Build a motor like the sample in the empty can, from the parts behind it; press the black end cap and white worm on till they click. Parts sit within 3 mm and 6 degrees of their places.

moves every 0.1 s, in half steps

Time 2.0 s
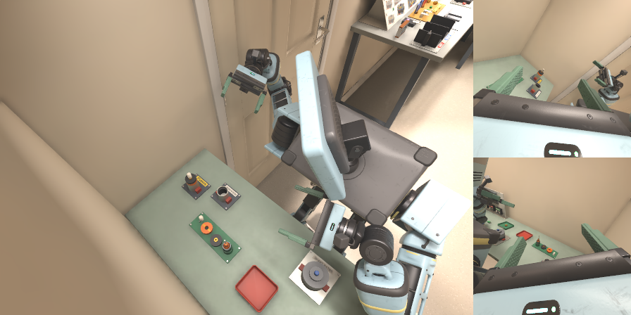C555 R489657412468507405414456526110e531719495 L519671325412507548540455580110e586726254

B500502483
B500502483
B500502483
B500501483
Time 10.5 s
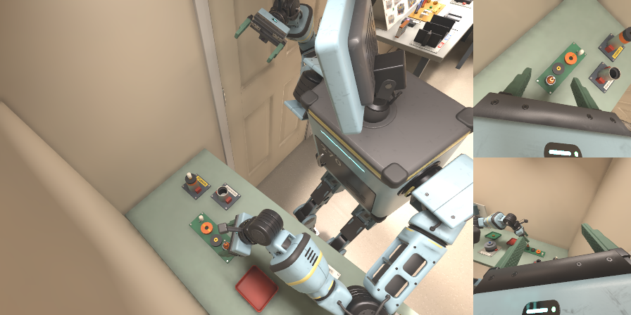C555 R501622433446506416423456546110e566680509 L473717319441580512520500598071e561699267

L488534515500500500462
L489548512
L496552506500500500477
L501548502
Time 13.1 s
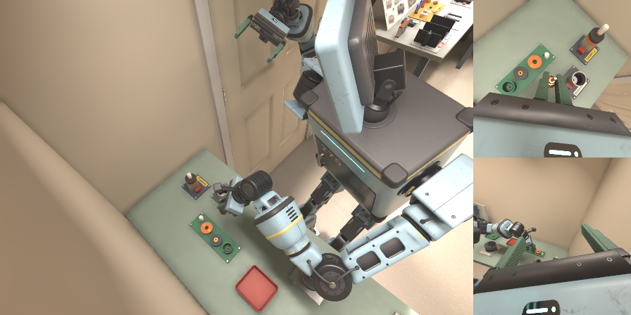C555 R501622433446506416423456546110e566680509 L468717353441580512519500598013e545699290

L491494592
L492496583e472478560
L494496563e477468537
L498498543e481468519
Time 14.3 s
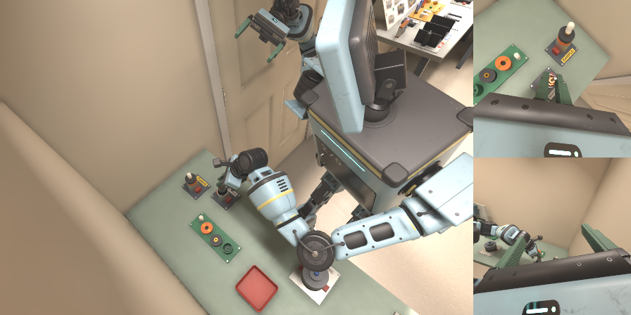C555 R501622433446506416423456546110e566680509 L466720373441580512520500598013e539693303

L500532500
L500526500
L500528500
L500532500
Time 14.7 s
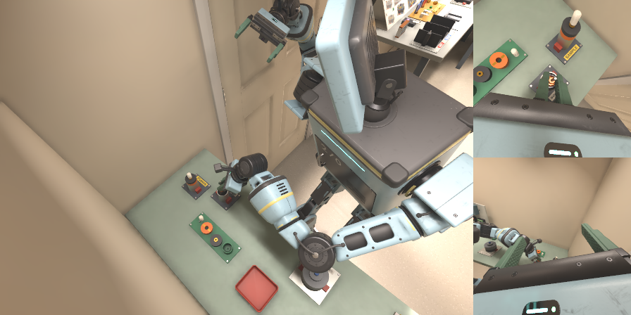C555 R501622433446506416423456546110e566680509 L466727373441580512520500598013e540697303

L500526500
L502522499
L500516500
L500512500
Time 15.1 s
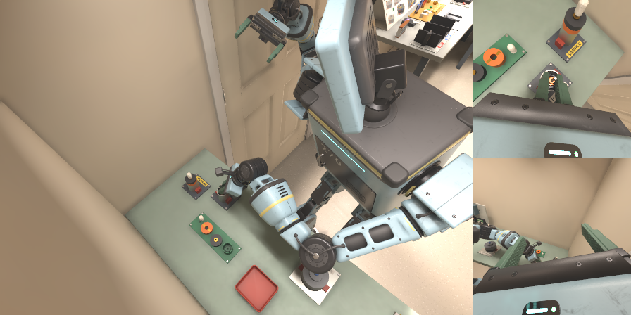C555 R501622433446506416423456546110e566680509 L466732373441580512520500598013e541699303

hold
hold
L500502500499500498517
hold
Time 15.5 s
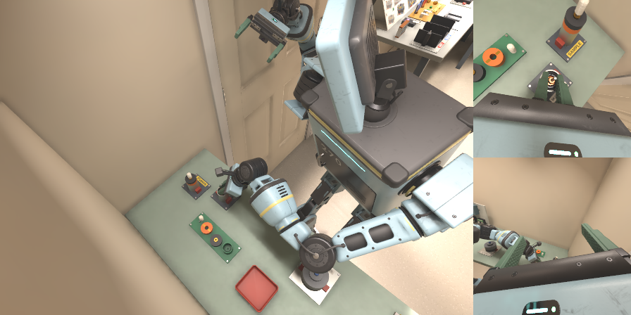C555 R501622432446506416423456546110e566680509 L466732373441580512520500598023e541699304

L500500500
hold
hold
hold
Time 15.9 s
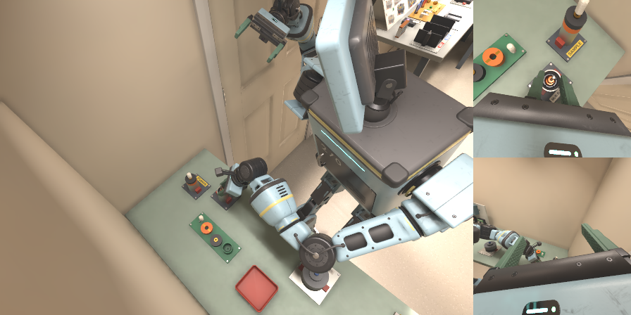C555 R501622433446506416423456546110e566680509 L466732373441580512520500598030e541699304

hold
L500480500501500502507
L500456500501500502514
L502432499
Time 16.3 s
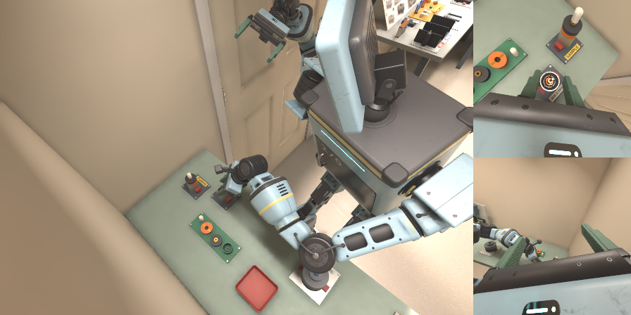C555 R501622433446506416423456546110e566680509 L466726373441580512520500598044e540697303

L499422496500500500507
L486444471
L473478444500500500507
L467516427
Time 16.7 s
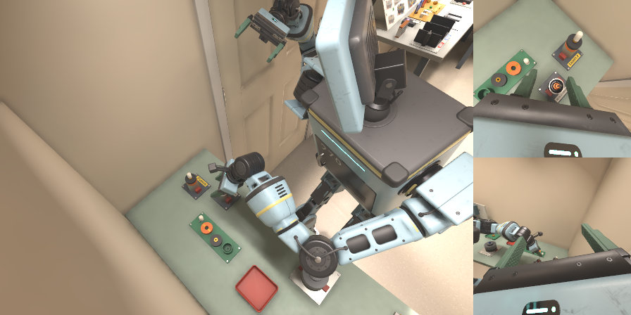C555 R501622433446506416423456546110e566680509 L462716365441580512520500598058e539691300

L466542423
L467556427501500502500
L468560431
L470558436
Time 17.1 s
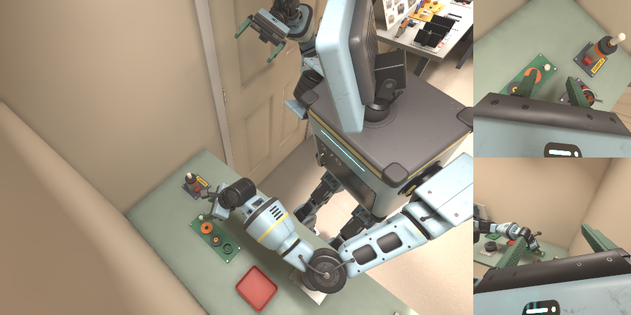C555 R501622433446506416423456546110e566680509 L455729349440579512520500598058e543695291

L473554444501500502503
L479542456
L488528470
L494514487
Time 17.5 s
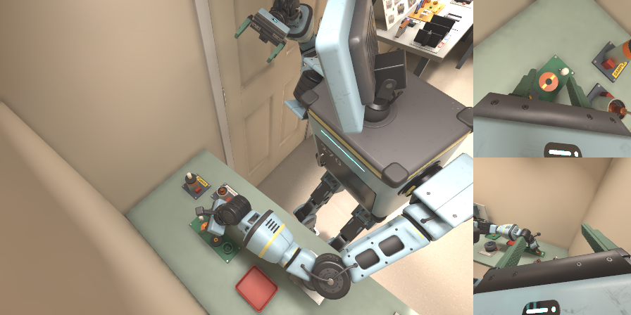C555 R501622432446506416423456546110e566680509 L451737341440579512520500598061e546698289

hold
hold
hold
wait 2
L502516499500500500492
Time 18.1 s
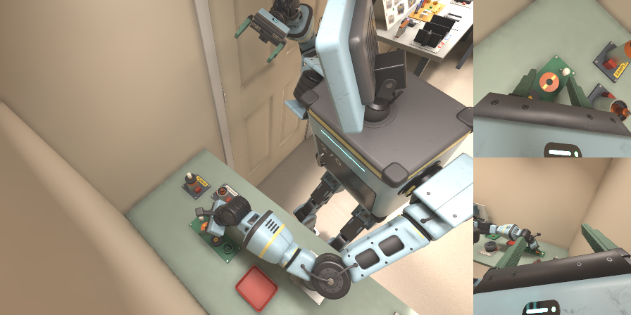C555 R501622433446506416423456546110e566680509 L451737341440579512520500598060e546698289

L501534497500500500491
L501538497
L502528499
L501516502
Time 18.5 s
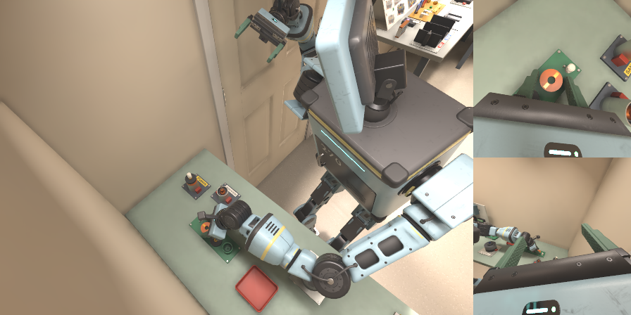C555 R501622433446506416423456546110e566680509 L451744341440579512520500598052e548701289

L500506500
hold
L500500500500500500460
L500500500500500500460
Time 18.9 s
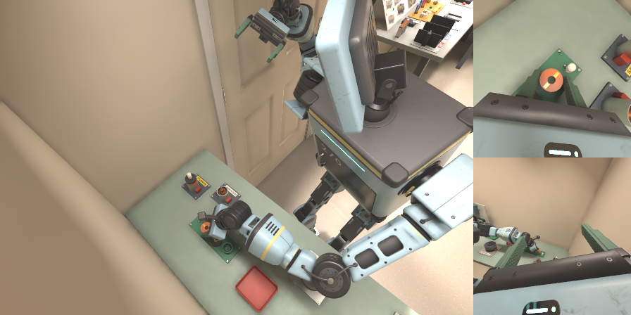C555 R501622433446506416423456546110e566680509 L451745341440579512520500598043e548702290

L500500500500500500460
L500500500500500500490
L500500500500498500490
L500500500500498500490
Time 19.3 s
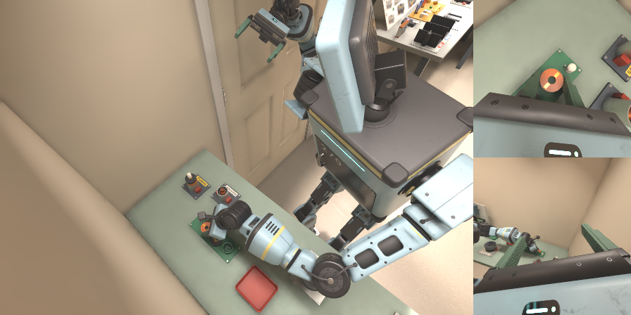C555 R501622433446506416423456546110e566680509 L451745341439579512519500598043e548702290

hold
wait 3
L500478500
L501454504
L508434516
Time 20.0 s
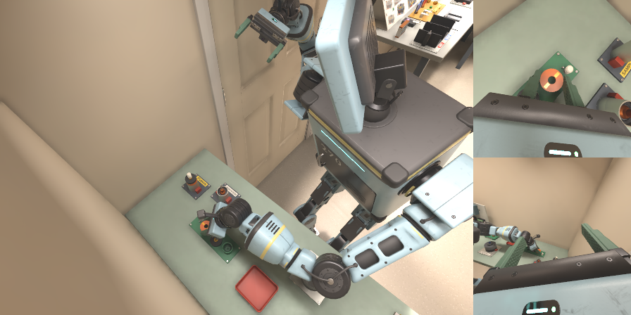C555 R501622433446506416423456546110e566680509 L451740341439579512519500598043e547700289

L515424531
L522422547
L529432562499502498500
L532442571
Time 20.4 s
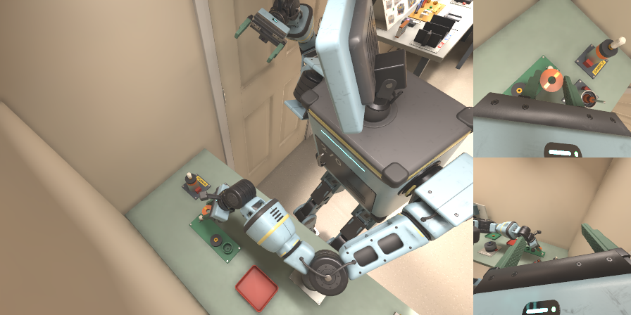C555 R501622432446506416423456546110e566680509 L456724351440579512519500598043e543694291

L535454579
L535470579
L534484575
L526496559
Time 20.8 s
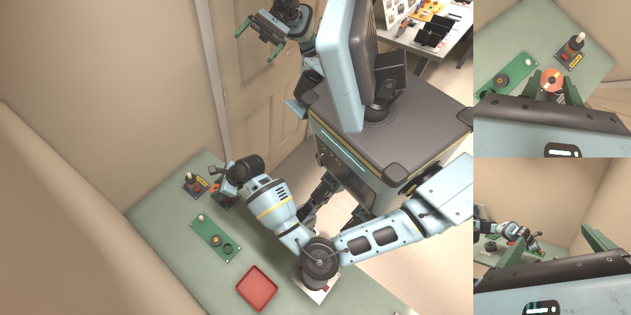C555 R501622433446506416423456546110e566680509 L463716367440579512520500598043e539692299

L518502540
L508502518
hold
hold
